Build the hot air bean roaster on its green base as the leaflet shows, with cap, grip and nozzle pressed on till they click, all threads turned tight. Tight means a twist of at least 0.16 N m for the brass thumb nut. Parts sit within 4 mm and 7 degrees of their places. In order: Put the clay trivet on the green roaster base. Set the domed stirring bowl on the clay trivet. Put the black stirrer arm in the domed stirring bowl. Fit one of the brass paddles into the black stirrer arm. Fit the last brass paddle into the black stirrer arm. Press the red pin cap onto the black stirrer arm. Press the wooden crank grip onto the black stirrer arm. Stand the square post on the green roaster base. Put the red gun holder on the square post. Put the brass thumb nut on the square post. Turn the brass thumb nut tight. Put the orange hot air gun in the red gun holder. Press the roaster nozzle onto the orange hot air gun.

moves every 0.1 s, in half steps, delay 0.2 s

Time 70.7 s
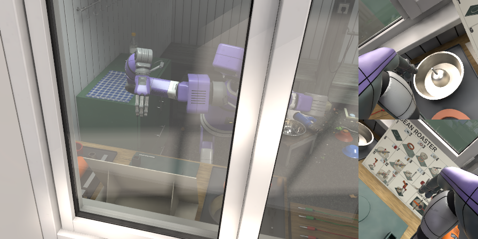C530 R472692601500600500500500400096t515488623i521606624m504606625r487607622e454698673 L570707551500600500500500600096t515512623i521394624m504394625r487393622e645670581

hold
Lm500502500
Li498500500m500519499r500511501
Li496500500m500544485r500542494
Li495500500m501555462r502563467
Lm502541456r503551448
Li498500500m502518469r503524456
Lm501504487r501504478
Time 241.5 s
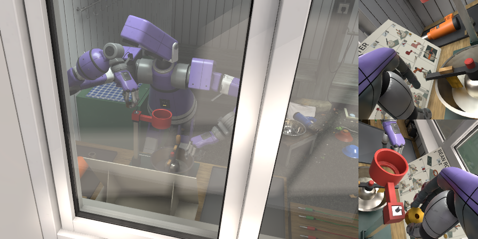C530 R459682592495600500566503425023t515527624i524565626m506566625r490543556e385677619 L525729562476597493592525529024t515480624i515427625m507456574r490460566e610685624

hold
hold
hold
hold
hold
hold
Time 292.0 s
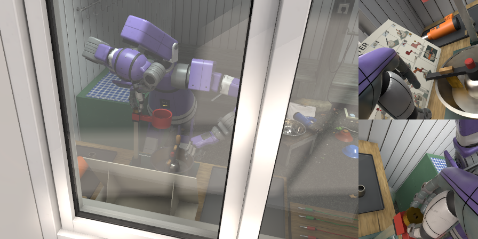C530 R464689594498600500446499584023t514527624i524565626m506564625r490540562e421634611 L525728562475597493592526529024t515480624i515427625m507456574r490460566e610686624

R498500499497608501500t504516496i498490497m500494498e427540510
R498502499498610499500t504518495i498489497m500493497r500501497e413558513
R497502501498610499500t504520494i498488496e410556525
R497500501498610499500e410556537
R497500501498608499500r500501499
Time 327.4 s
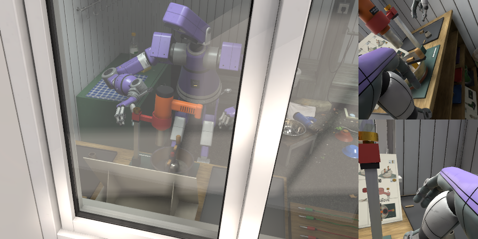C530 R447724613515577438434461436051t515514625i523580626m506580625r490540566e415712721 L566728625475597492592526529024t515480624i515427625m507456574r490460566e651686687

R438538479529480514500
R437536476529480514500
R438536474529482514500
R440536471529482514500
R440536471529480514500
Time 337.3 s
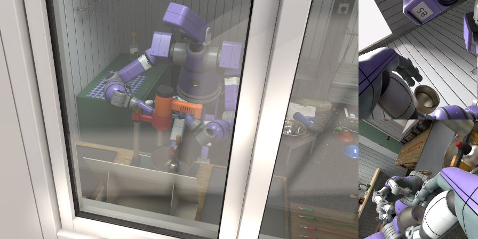C530 R492713642589506545541532414034t514522625i524571626m507571625r490543555e420718713 L499713643411508545500598482060t515491625i524416626m506415625r490460566e582745672

L494500501
hold
hold
Lt500498500i500502500m500503500
Lt500496500i500505500m500505500
Lt500496500m500505500
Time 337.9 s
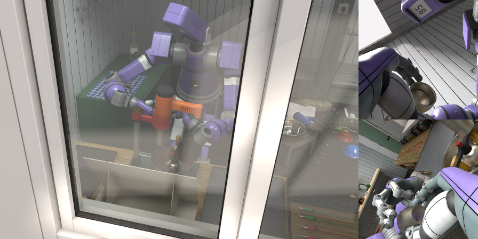C530 R492713642589506545541531414034t514522625i524571626m507571625r490543555e420718713 L497714643411508545500598482060t515491625i524416626m506416625r490460566e581745672

Lt500496500i500505500m500505500
Lt500496500i500505500m500505500
Lt500496500i500505500m500505500
Lt500496500i500505500m500505500
Lt500496500i500505500m500505500
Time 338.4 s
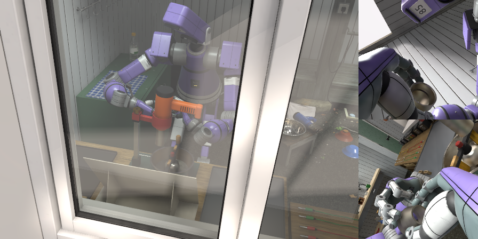C530 R492713642589506545541532414034t514522625i524571626m507571625r490543555e420718713 L497714643411508545500598482047t515485625i524423626m506423625r490460566e581745672

Rt502512498m499495499 Lt500495500i500501500m500505500
Lt500496499i500502499m500502499r500500499
Lt500489498i499505499m500504498r500500497
Lt501483496i499509498m500507497
Lt501483497m500508498r500500497
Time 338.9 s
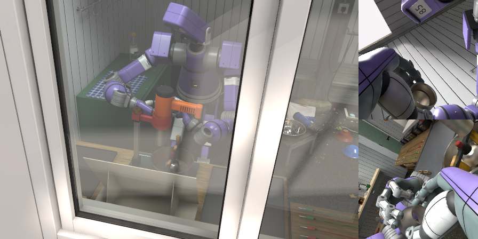C530 R492713642589506545541531414034t515522625i524571626m506572626r490543555e420718713 L497714643411508545500598482041t515482624i524426625m506427625r490460565e581745672

Lt501483497i499511498m500509498r500500497
Lr500500497
Lr500500497
Lr500499497
Rt501509498i500496499m500496499
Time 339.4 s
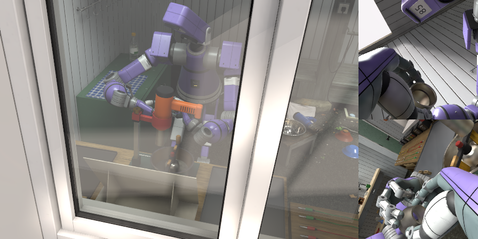C530 R492713642589506545541531414034t515522625i523571626m506571626r490543555e420718713 L497714643411508545500598482039t515482624i524427625m506428625r490460560e581745672

Rt500503500i500499500m500499500 Lr500499497
Rt500499500i500501500m500501500
Rt500499500i500501500m500501500
Rt500498500i500502500m500502500 Li499509499r500499499
Rt500498500i500502500m500503500
Rt500495500i500505500m500506500r500499502
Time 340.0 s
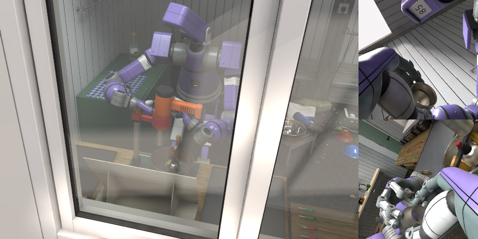C530 R492713642589506545541531414038t514520625i524573626m506573626r490543555e420718713 L497714643411508545500598482039t515482624i524427625m506428625r490458557e581745672

Rt501494500i500506500r500499505
Rt501496500r500499506
Rr500499505
Rr500499505
Rr500499504
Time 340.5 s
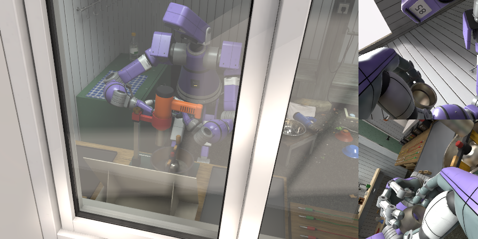C530 R492713642589506545541531414050t515514625i524579626m506579626r490542561e420718713 L497714643411508545500598482039t515482624i524427626m506428625r490458556e581745672

Rr500499503
R495500497r500499502
R489500495
R478498490
R469498485
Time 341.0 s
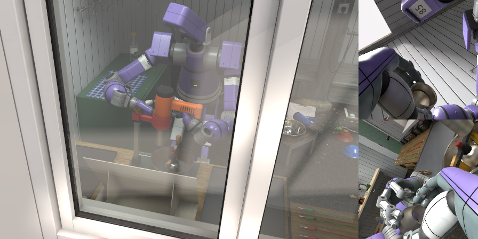C530 R491713641589506545541532414050t515514625i524580626m506579626r490540566e420718712 L497714643411508545500598482039t515482624i524427626m506428625r490458556e581745672

R468496484
R468496484
R475498486
R484500492
R493500496
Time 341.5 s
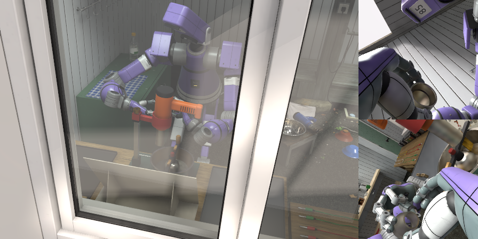C530 R483713638589506545541532414050t515514625i524580626m506579626r490540566e420717710 L497714643411508545500598482039t515482624i524427626m506428625r490458556e581745672

hold
R500500500
hold
R498498499499500502500t500503500i500497500m501496500 L502500501501500498500
R498490496497500505500t500505500i500494500m501494500 L510500495503498495500
R495478492492500509500 L523498486509496494500
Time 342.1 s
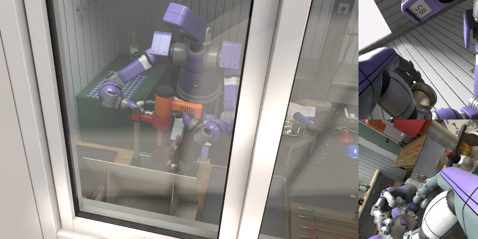C530 R482713637589506545541531414050t515514625i524580626m506579626r490540566e420716709 L497714643411508545500598482039t515482624i524427626m506428625r490458556e581745672

R496456488485498516500t500505499i500494499m500494499 L544496476516492489500
R501436484480496523500t500505499i500493499m500494499e491456470 L560494470523490484500e566496509
R508424484477496525500t500505500i500494500m500494500e491448466 L572490463527488480500e572492511
R513420487475496527500m500495500 L570488457530488479500e558494514
R516418486473496528500t500503500i500496500m500495500 L560488448530488479500e547490504
